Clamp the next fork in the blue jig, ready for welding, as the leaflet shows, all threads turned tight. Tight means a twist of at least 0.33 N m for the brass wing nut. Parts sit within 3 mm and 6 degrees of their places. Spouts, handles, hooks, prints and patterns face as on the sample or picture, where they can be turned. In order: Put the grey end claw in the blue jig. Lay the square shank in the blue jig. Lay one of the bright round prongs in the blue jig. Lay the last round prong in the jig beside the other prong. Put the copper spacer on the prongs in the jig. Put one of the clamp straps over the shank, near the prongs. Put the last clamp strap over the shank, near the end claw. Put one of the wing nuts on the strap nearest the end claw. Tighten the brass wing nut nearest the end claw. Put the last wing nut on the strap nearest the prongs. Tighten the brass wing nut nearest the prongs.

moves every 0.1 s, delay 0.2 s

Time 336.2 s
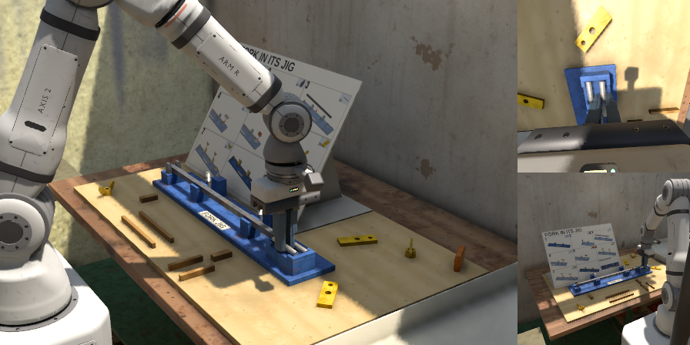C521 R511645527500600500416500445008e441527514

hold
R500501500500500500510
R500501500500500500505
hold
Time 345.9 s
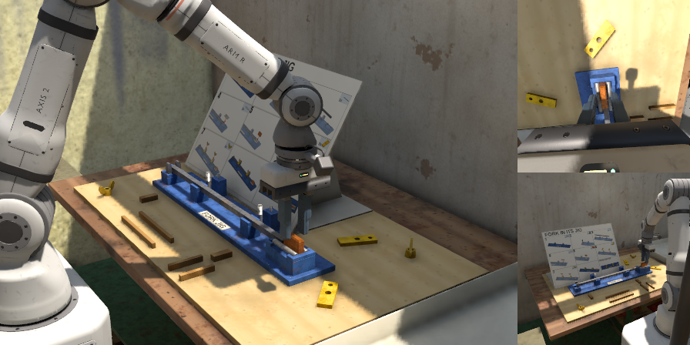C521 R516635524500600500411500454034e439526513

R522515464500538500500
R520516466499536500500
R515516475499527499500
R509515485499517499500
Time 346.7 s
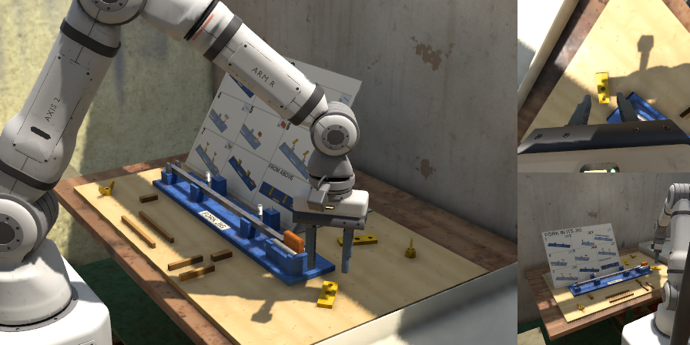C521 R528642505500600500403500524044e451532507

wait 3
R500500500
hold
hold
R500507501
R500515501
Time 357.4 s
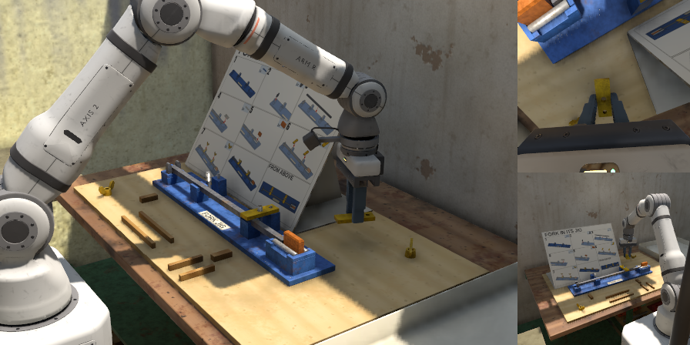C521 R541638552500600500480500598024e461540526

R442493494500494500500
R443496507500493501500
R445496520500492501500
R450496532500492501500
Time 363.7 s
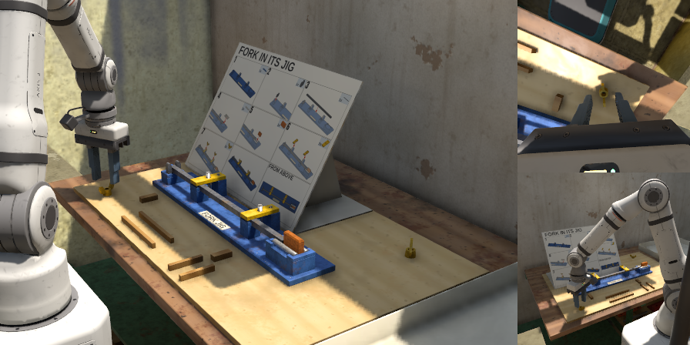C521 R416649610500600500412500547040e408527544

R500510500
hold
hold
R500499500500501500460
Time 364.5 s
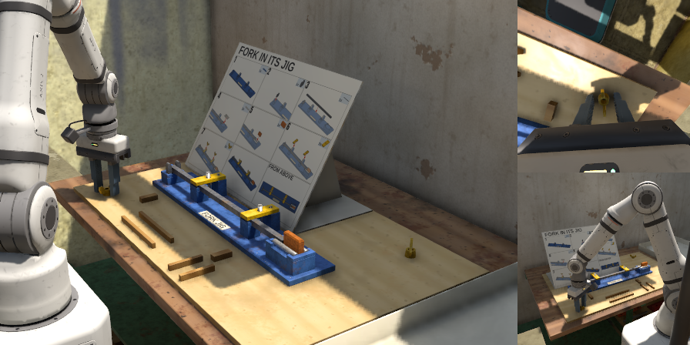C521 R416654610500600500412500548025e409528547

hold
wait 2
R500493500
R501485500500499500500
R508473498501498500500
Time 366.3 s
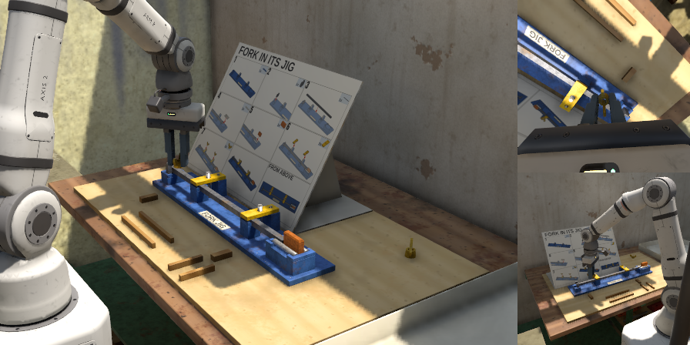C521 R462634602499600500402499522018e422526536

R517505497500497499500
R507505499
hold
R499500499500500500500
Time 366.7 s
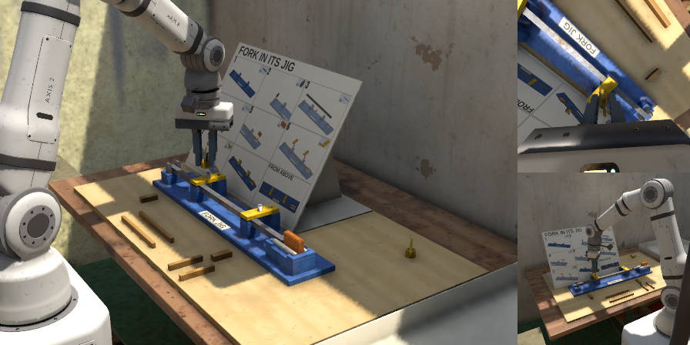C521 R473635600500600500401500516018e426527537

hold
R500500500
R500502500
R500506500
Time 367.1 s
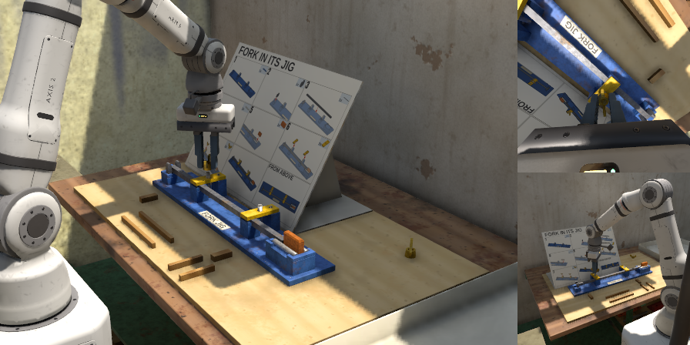C521 R473635600500600500401500515018e426527537

R500509500
R500510501
R500508500
R500505500
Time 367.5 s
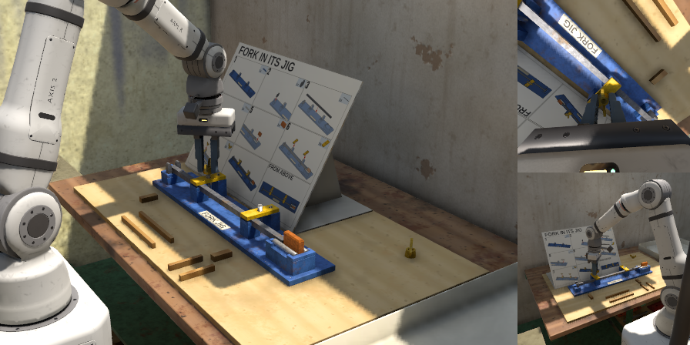C521 R473638600500600500401500516018e427527538

hold
hold
R500502500500523500500
R500502500500546500500
R500501500500559500500
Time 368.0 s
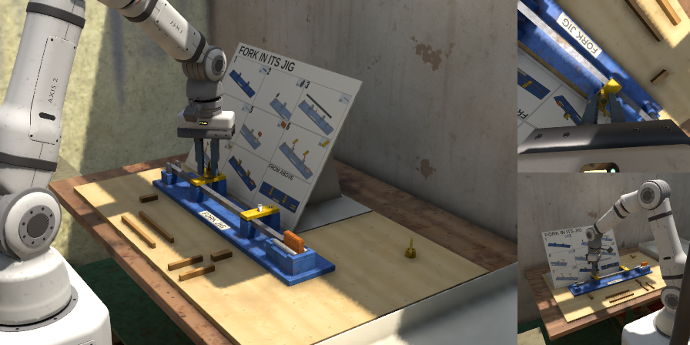C521 R473638600500600500401500517018e427528539

R500501500500560500500
R500501500500560500500
R500501500500557500500
R500501500500538500500
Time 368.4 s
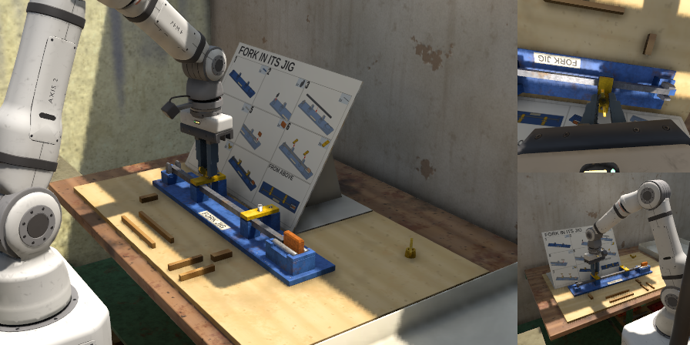C521 R473639600500600500443500582018e427528539

hold
hold
hold
R500501500500500500530
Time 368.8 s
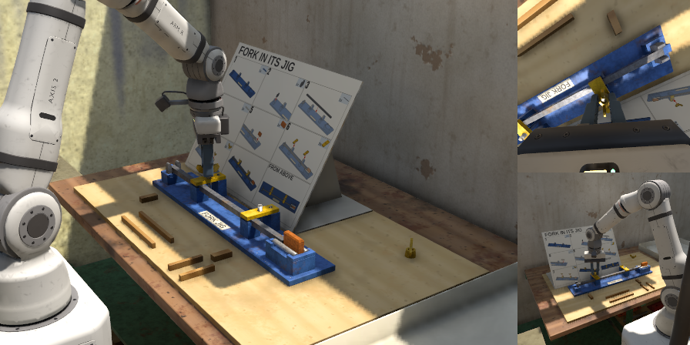C521 R473639600500600500483500599018e427528539

hold
hold
hold
hold
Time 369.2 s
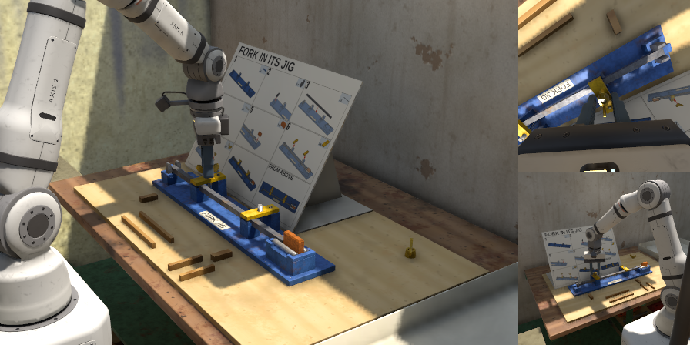C521 R473639600500600500483500599036e427528539

hold
R500496500
R500489500
R507487497500499500500
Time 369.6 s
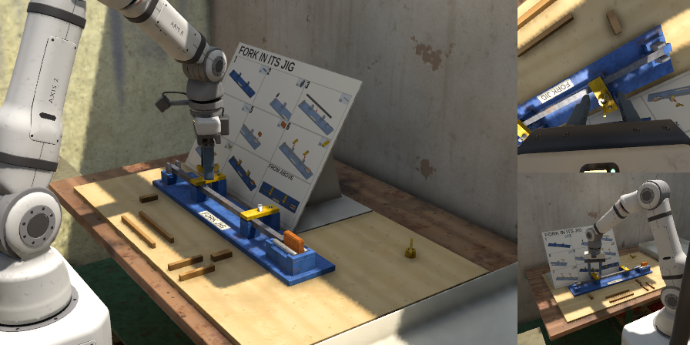C521 R473638600500600500483500599048e427528539

R518492493500497500500
R524498487500496500500
R520501483500495500500
R509500481500495500500
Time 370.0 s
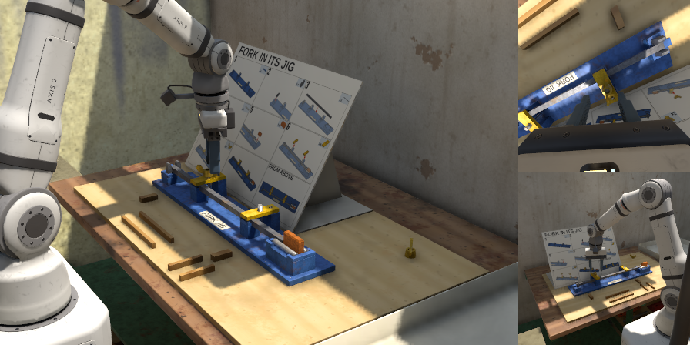C521 R478635597500600500480500598048e428527537

R498500479500494500500
R489500480499494500500
R481499484499495499500
R476499493500495499500
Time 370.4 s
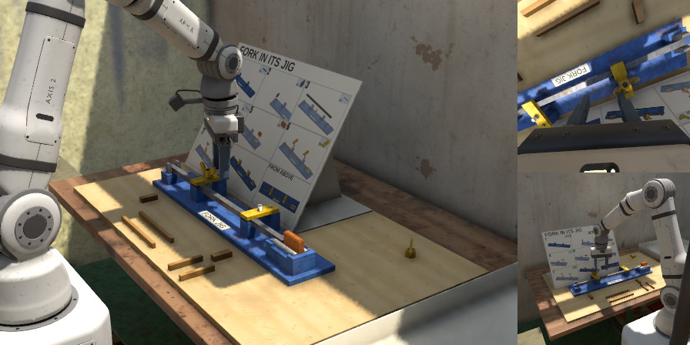C521 R479635590499600500472499596048e427526533

R474500501500494500500
R479500510499494501500
R488500518499494501500
R499500521500494500500
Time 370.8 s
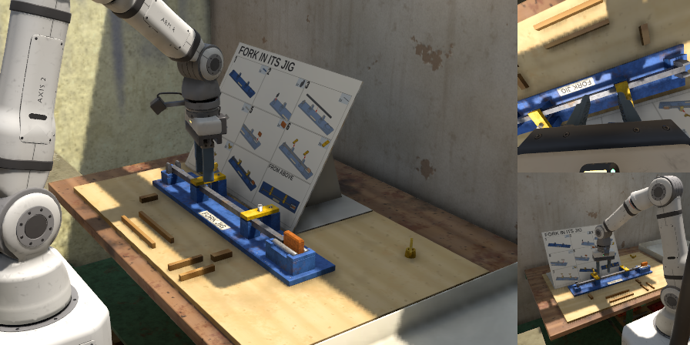C521 R470635589500600500465500594048e422524530

R509501522501494500500
R519501519500495500500
R526501513500495501500
R527500505501495500500
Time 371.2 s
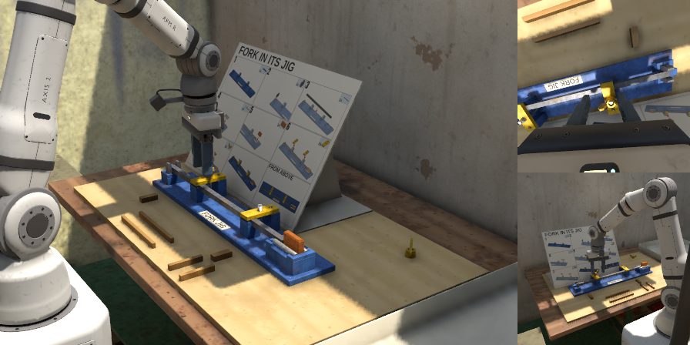C521 R472635597500600500458500591048e425526536

R525500495501495500500
R517500486500495499500
R508500481500495500500
R498500478500495500500
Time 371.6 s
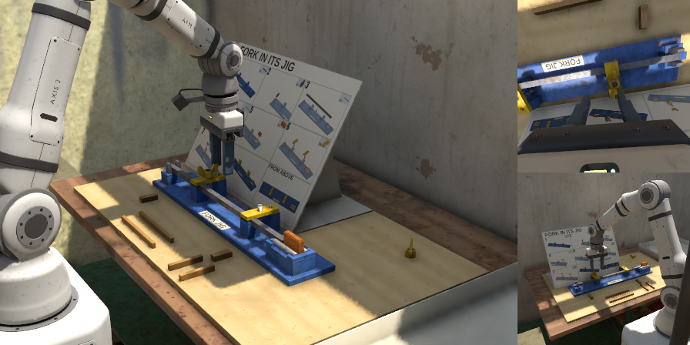C521 R482636597500600500451500587048e430528538

R487499478500495500500
R479499484499494499500
R475499492499494500500
R477500501499494500500
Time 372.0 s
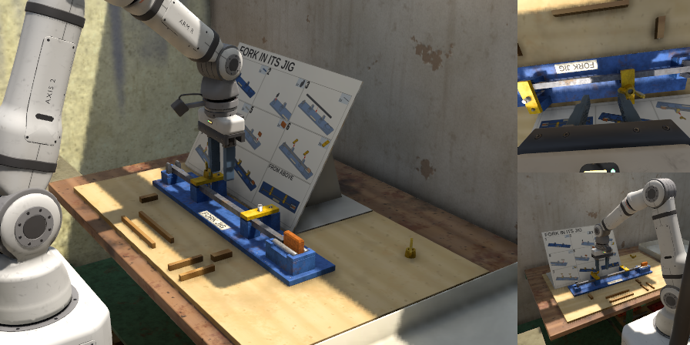C521 R478636589500600501445500584048e426525532

R482501511500494500500
R491500519500495500500
R500500524500495501500
R510500524500494501500
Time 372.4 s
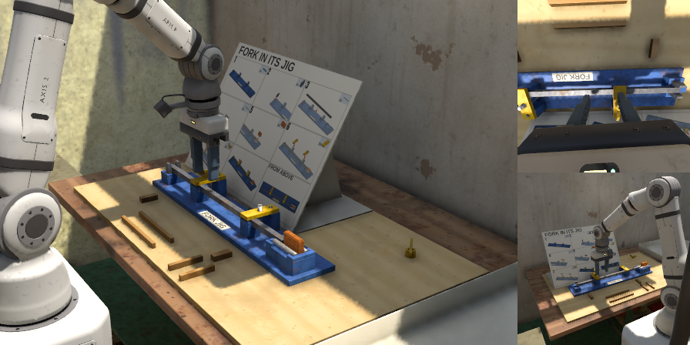C521 R471636592501600500439500579048e423525533

R519501521500494500500
R524501514501495500500
R526500505501495500500
R522500493500495500500
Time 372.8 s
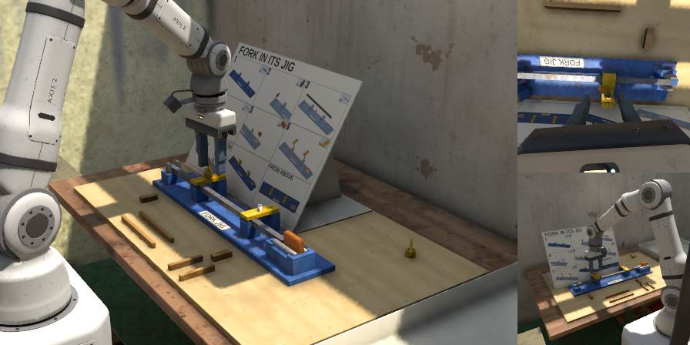C521 R477636600500600500433500574048e429528539

R515499485500495500500
R506500480500495500500
R496500476500495499500
R487500478500494499500
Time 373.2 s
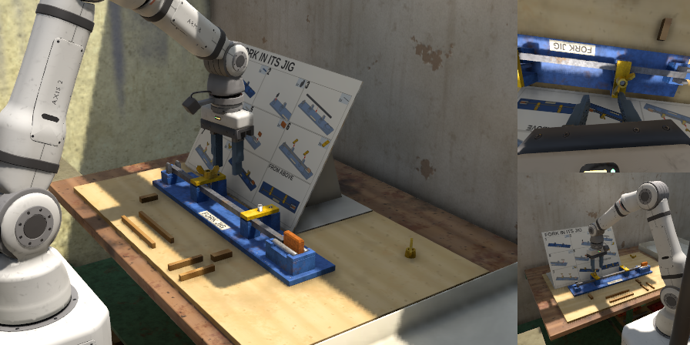C521 R484636596499600500428499569048e431528538

R480500483500494500500
R477500492499494500500
R478500503499495500500
R484500514500495500500
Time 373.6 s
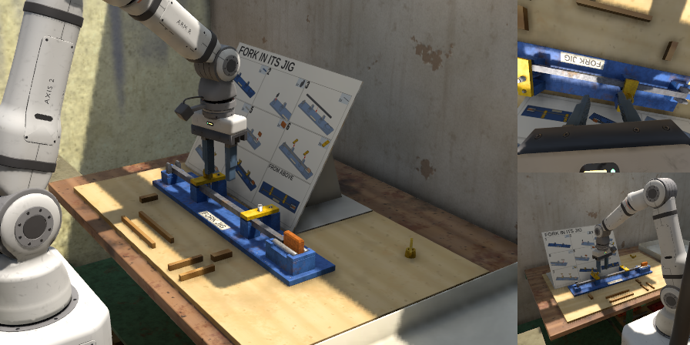C521 R477636589500600500423500563048e426525532

R492500521500495501500
R501500524500494500500
R511500524500494500500
R509501517
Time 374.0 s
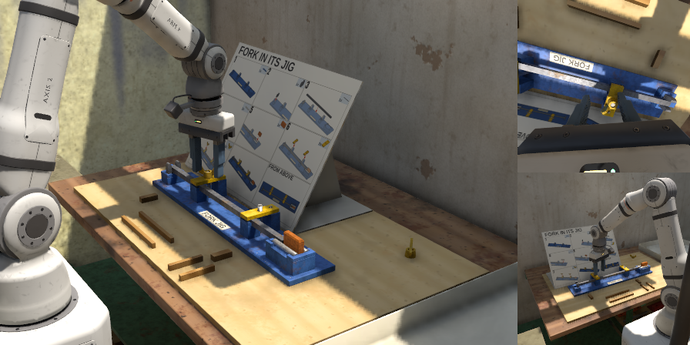C521 R473636596500600500418500557047e426526536

R497502508501498500500
R488505500
R491508497
R498510499
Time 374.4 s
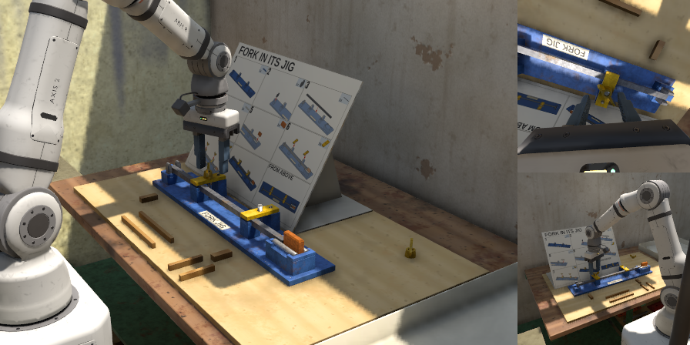C521 R473637600500600500416500554048e427527538

hold
hold
hold
R500500500500500500460
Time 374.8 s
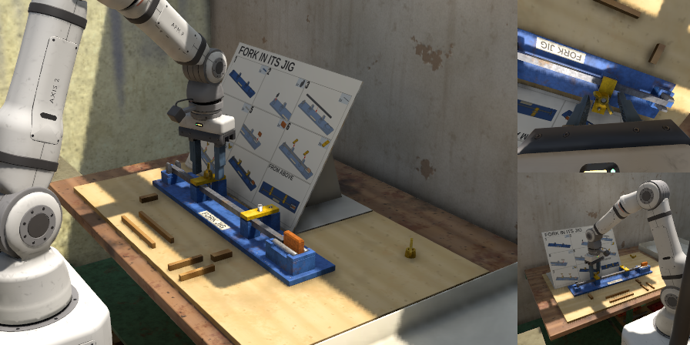C521 R473640600500600500416500554048e427528539

R500500500500500500460
R500500500500500500460
R500500500500500500460
R500500500500500500465
hold
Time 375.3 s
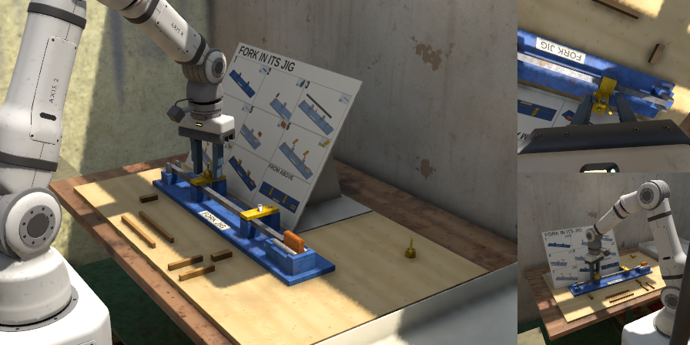C521 R473640600500600500416500554031e427528539

hold
hold
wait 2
R500500500500521500500
R500500500500542500500
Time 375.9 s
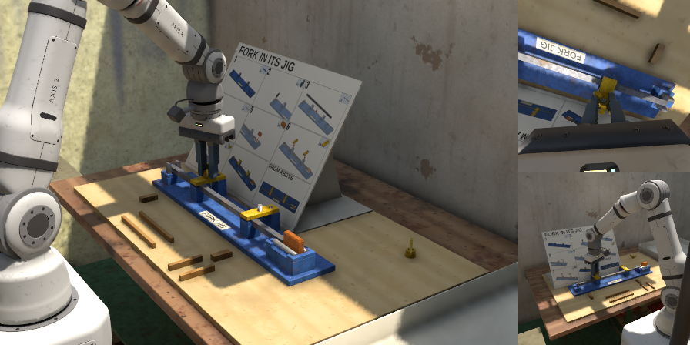C521 R473640600500600500416500554018e427528539

R500500500500552500500
R500500500500553500500
R500500500500553500500
R500500500500550500500
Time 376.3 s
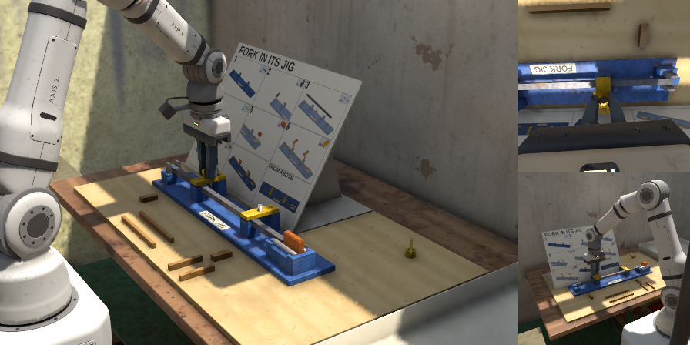C521 R473640600500600500456500590018e427528539

R500500500500533500500
hold
R500500500500504500500
hold
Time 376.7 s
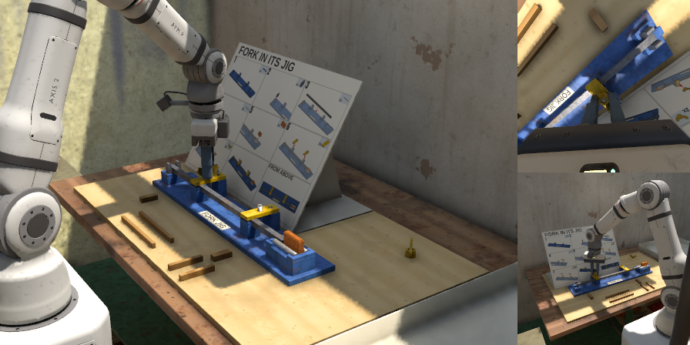C521 R473640600500600500510500600018e427528539

hold
R500500500500512500500
R500500500500522500500
R500500500500519500500
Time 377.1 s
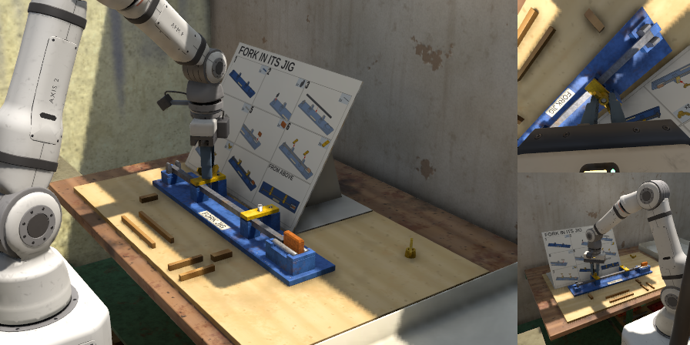C521 R473640600500600500512500599018e427528539

hold
hold
hold
R500500500500502500515
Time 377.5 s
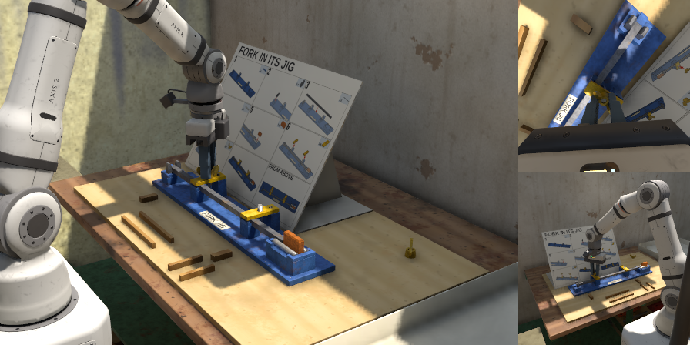C521 R473640600500600500530500596017e427528539

hold
hold
hold
hold
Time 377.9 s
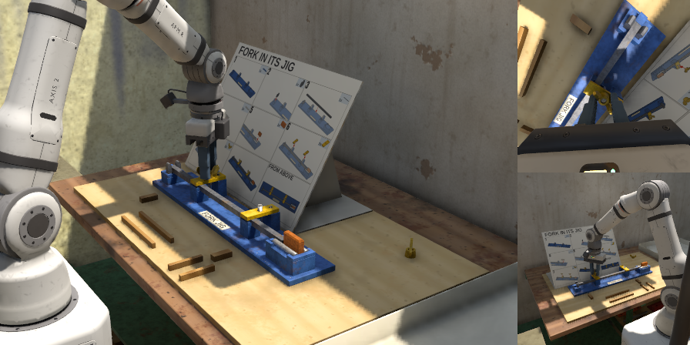C521 R473640600500600500531500595032e427528539

hold
R499496500
R499489500
R501481499
R504476497500498500500
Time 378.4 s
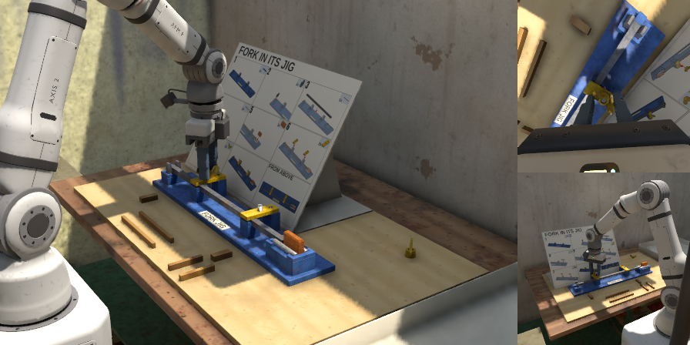C521 R473639600500600500531500595032e427527538

R511478489500494500508
R520486477500488501500
R529495467500483501500
R536501462500479500500
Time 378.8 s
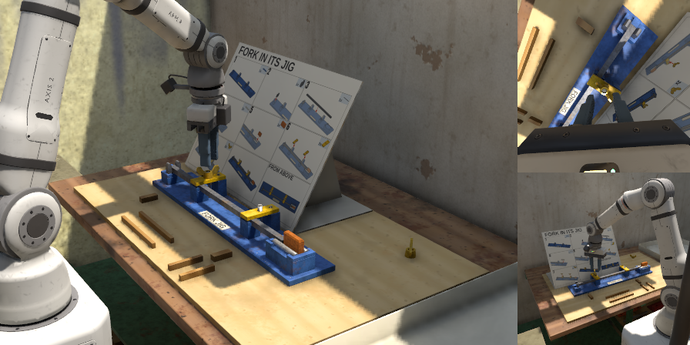C521 R475630597500600500526500597040e425526534

R538504459499478500500
R539505458499477500500
R540505459500477500500
R541505461500477499500
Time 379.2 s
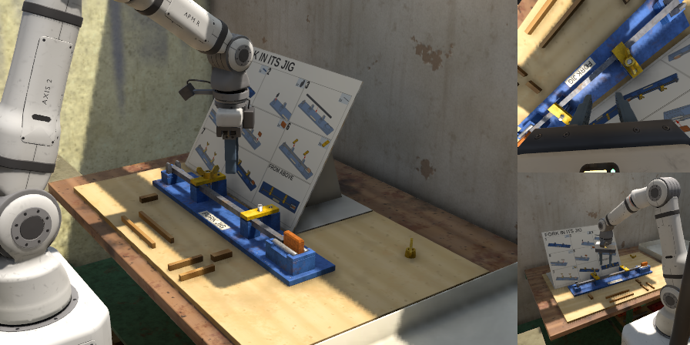C521 R490631582499600500497500600040e430526529

R542505462500477499500
R544506465500476500500
R546506467500476500500
R549506470499476499500
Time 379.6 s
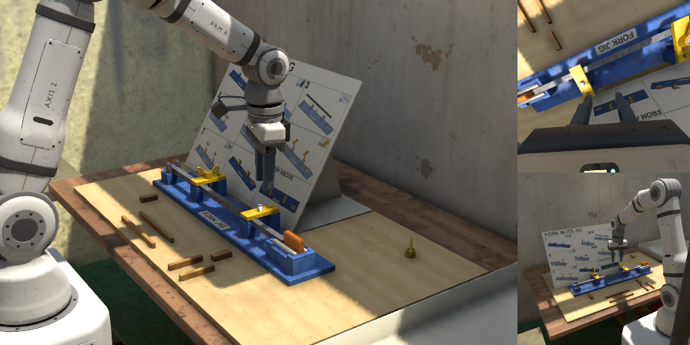C521 R507633566500600501466499594040e439528526

R550505473499476499500
R551505475500477500500
R552506478500477500500
R553506480500477499500
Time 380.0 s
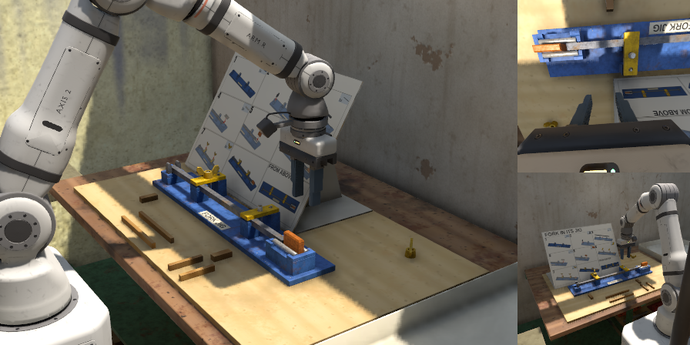C521 R527635554500600500436500577040e452534525

R554505482500477499500
R554505483500477499500
R552506484500478500500
R549507485500479500500
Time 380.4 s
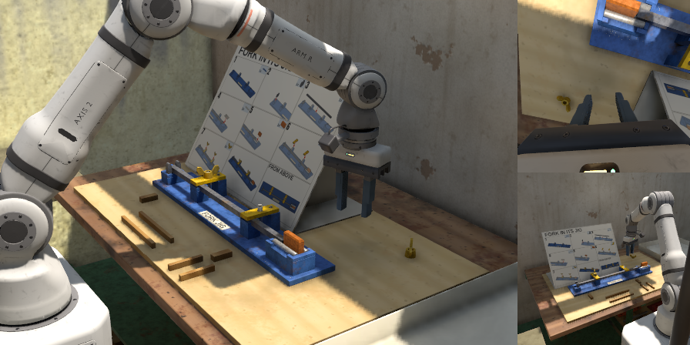C521 R548637547500600500415499553040e468545524

R539509487500483499500
R525511492500489499500
R512509496500495499500
hold
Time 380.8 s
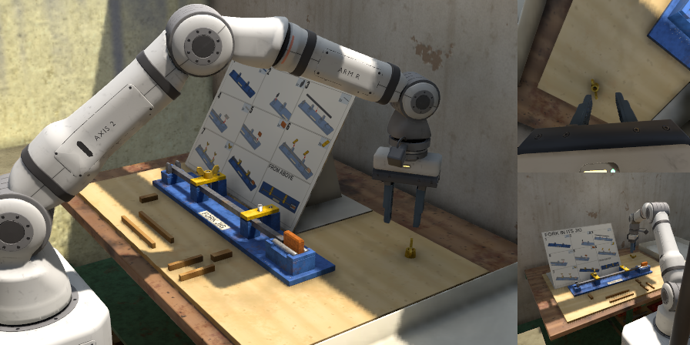C521 R567640541500600500404500529040e480557523

hold
hold
hold
R499507500500499500500
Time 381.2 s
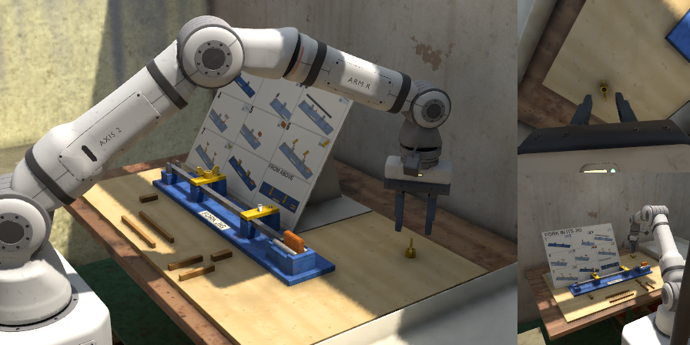C521 R569642540500600500403500526040e481558523

R499514499500497500500
R499520499
R500522499
R499521500
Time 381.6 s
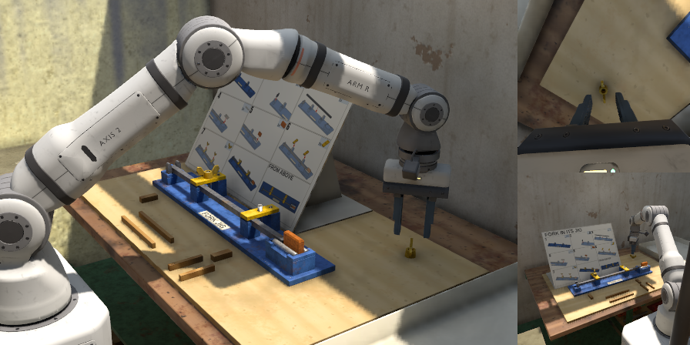C521 R568646540500600500403500524040e482559523

R500517500
R500509500
hold
R499500500
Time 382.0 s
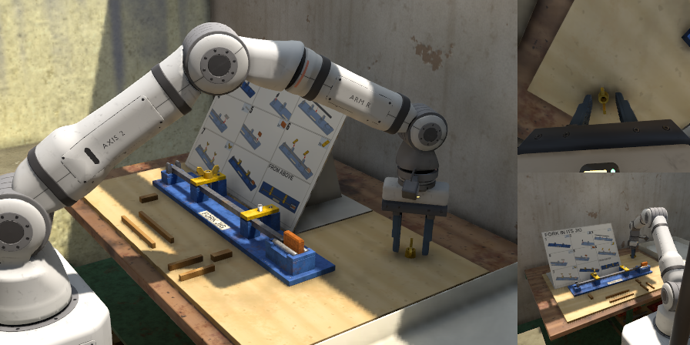C521 R568654540500600500403500524040e484562523

R500500500500500500460
R500500500
hold
hold
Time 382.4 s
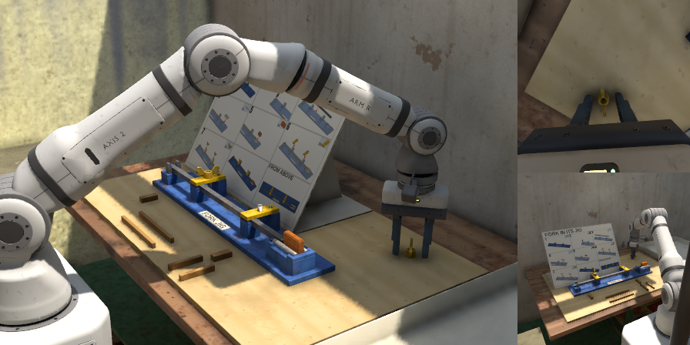C521 R568654540500600500403500524040e484562523

hold
hold
hold
hold
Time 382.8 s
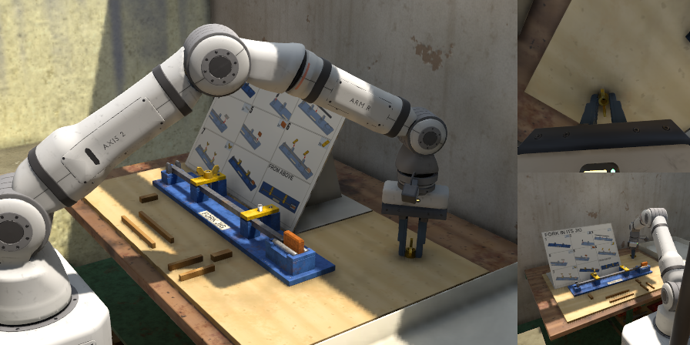C521 R568654540500600500403500524018e484562523

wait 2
R500493500
R498484500
R491472502
R481466505
R467472510500501500500
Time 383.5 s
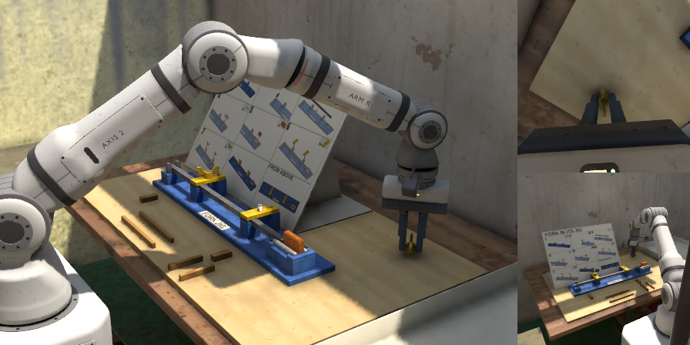C521 R567648540500600500403500524018e481559523

R455482513500502500500
R448490515500502501500
R447491514500502501500
R448491514
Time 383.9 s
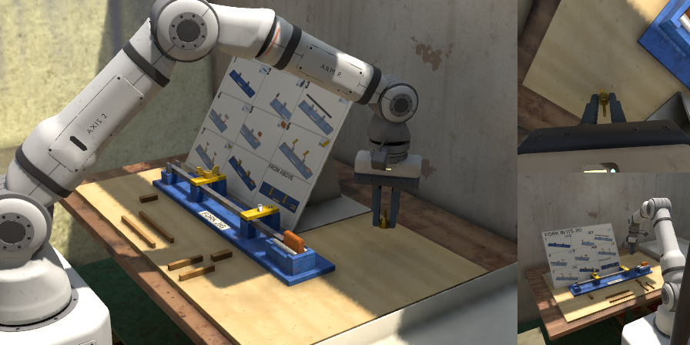C521 R551640545501600500403501526018e468545524

R448491514500502500500
R447491515500502500500
R448491515500502501500
R448491515500502501500
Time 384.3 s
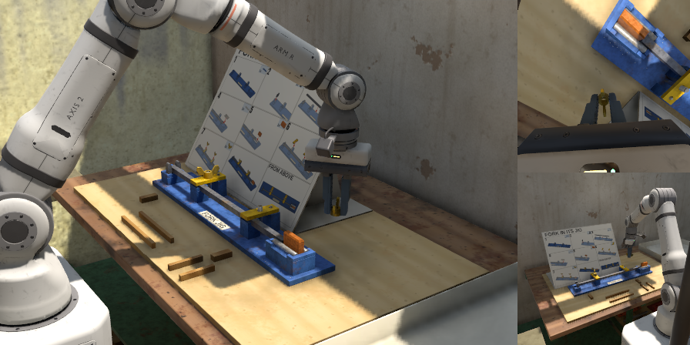C521 R529637551501600500404501528018e452534524

R449492514500502501500
R452493513
R459496511500501500500
R471501508500501500500
